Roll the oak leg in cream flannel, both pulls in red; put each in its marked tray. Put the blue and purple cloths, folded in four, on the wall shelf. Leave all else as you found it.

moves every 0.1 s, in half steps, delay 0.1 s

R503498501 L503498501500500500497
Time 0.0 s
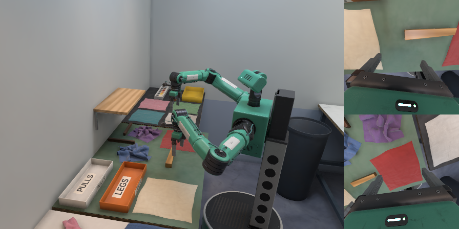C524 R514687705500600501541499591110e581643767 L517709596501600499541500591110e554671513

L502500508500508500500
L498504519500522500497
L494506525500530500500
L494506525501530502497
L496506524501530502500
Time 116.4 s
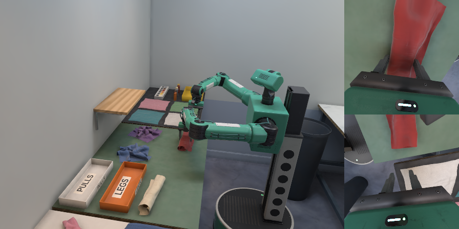C524 R555717734499600500402500520040e612659807 L536741686500600500598500480068e544673595

L502498499502500499495
hold
L502498499500500500497
hold
hold
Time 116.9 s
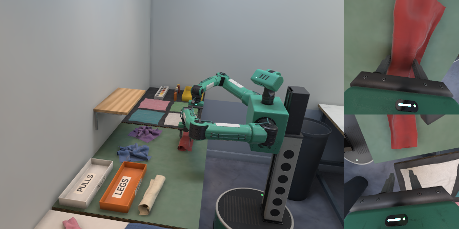C524 R555717734499600500402500520040e612659807 L536741687500600500598500480060e544673595

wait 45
L501498497500500500495
hold
L501498497500500500496
hold
hold
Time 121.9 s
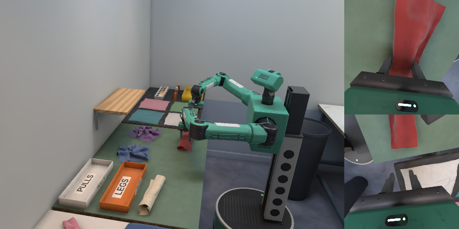C524 R555717734499600500402500520040e612659807 L536741686500600500598500480051e544673595

hold
L502498499501500502495
hold
L502498499500500500497
hold
hold
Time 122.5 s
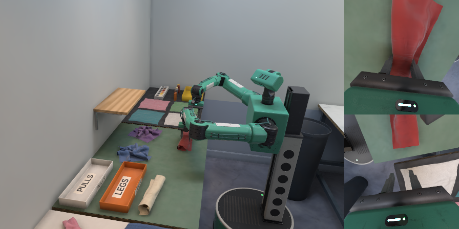C524 R554717734499600500402500520040e612659807 L536741686500600500598500480046e544673595

hold
L501498497500500500495
hold
hold
hold
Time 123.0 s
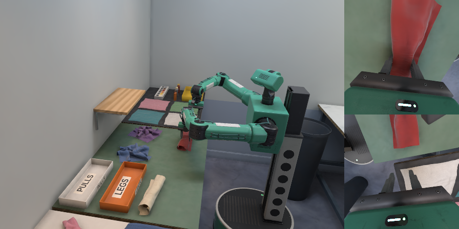C524 R554717734499600500402500520040e612659807 L536741686501600500598499480045e544673595

hold
hold
hold
hold
L502498499
hold
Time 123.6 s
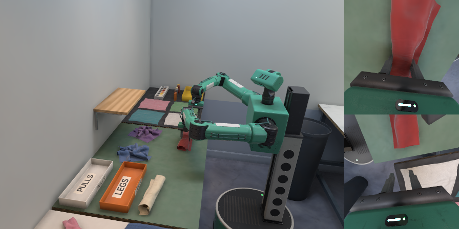C524 R554717734499600500402500520040e613659807 L536741686501600500598499480045e544673595

hold
hold
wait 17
L501484497
L502468495
L503462492
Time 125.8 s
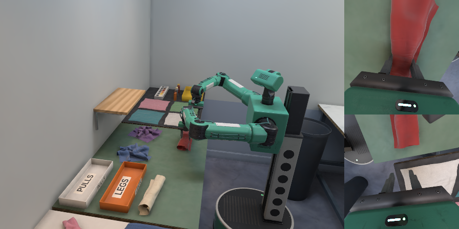C524 R554717734500600500402500520040e612659807 L536737686501600500598499480041e544672594

L500464491501500502495
L497464490
L496464487500500500495
L494464483e505478487
L492466479500500500495
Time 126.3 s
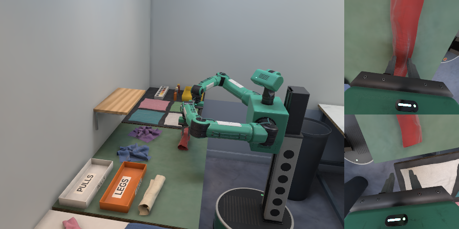C524 R554717734500600500402500520040e613659807 L535728683500600500598500480031e545667591

L495480485
L499494494500500500495
hold
L502498499500500500495
hold
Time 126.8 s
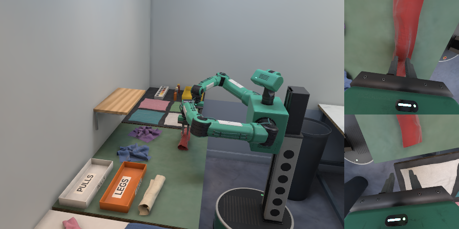C524 R554717734499600500402500520040e613659807 L534725682500600500598500480016e545665589

L501498497500500500495
hold
L502498499500500500497
hold
L502498499500500500497
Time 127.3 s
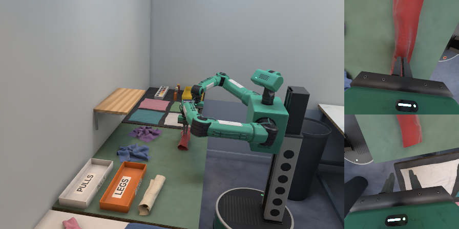C524 R554717733499600500402500520040e613659807 L534725681500600500598500480000e545665589

hold
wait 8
L502500504501500502516
L501500511501500502532
L503500514500500500500
L502498513500500500520
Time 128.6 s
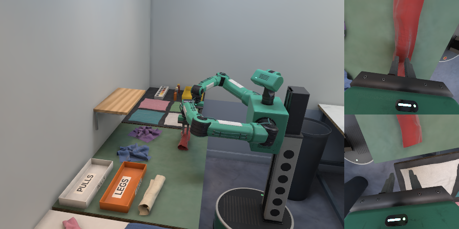C524 R555717733499600500402500520040e613659807 L534726683500600500598500480032e545665591

L501498511
L502500508500500500516
L503500505
L501502502
L502504499
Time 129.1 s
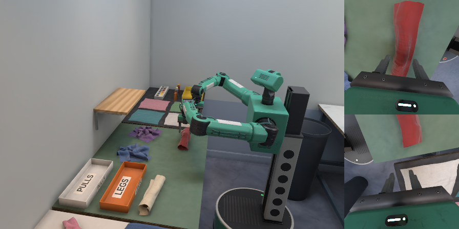C524 R554717734499600500402500520040e613659807 L534726686500600500598500480064e545666594

L502508499
L502514499
L502520499
L501526497
L501530497
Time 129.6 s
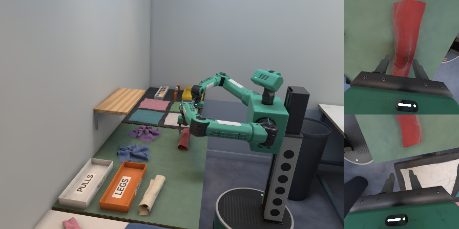C524 R555717734499600500402500520040e613659807 L534730686500600500598500480064e544669594

L501534497
L502532499e498514505
L502520499
hold
hold
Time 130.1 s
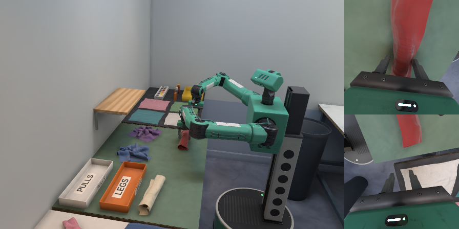C524 R554717734499600500402500520040e613659807 L534738686500600500598500480064e544671594

hold
L502506499
L502514499
L504516498
L504514498
L503508496
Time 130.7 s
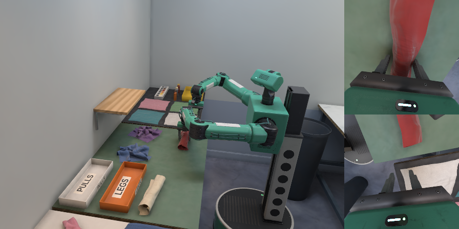C524 R554717734499600500402500520040e613659807 L534741686500600500598500480064e544674594

L501502497
hold
L502498499500500500497
hold
L502498499500500500497
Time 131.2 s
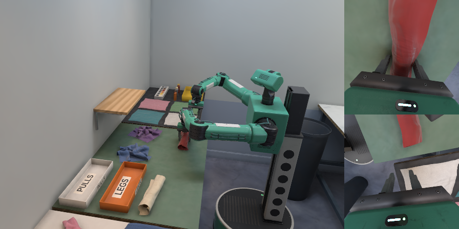C524 R555717734499600500402500520040e613659807 L534742686500600500598500480061e544674594

hold
L502498499500500500497
hold
L503498496500500500497
hold
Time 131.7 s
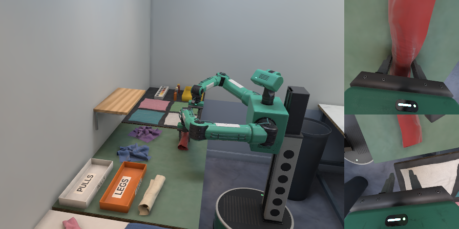C524 R554717734499600500402500520040e613659807 L534742686500600500598500480052e544674595

L504498498500500500497
hold
L502498499500500500497
hold
L501498497501500502497
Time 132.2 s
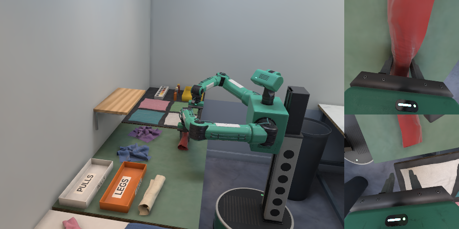C524 R554717734499600500402500520040e613659807 L534742686500600499598500480046e544674595

hold
hold
L502498499500500500497
hold
L502498499502500499497
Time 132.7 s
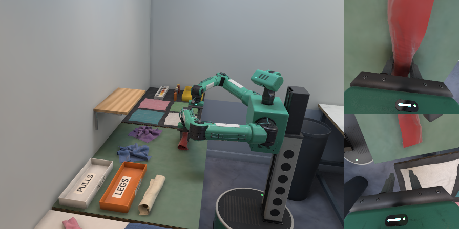C524 R555717734499600500402500520040e613659807 L534742686500600500598500480040e544674594

hold
L501500497500500500500
L502498499500500500497
L504498498
L504498498500500500497
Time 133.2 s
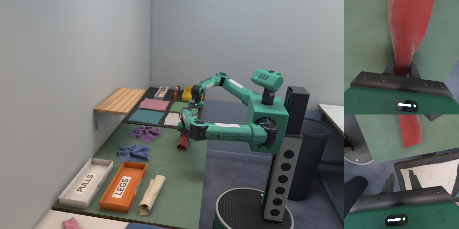C524 R554717734499600500402500520040e613659807 L534742686500600500598500480034e544674594

hold
L502498499500500500497
hold
L501498497500500500497
hold
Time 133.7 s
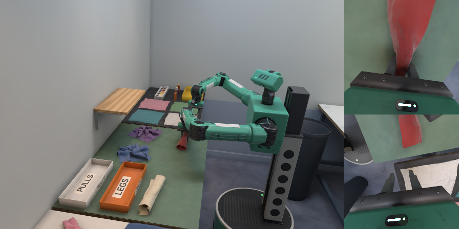C524 R554717734499600500402500520040e613659807 L535742686500600500598500480027e544674594

L502498499500500500497
L504498498
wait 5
L502498499500500500496
hold
L502496499
L501494497
